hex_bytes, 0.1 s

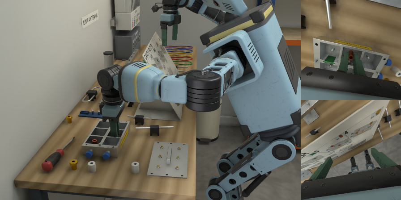R 85 334 1401, 0 100 0, 43 0 90, 110. L -125 550 944, 0 100 1, -16 1 -99, 15. Base. Camera 1468, 0 41 91, 100 1 0

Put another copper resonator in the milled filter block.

800800800800800800000800800800800800800BB5800800800
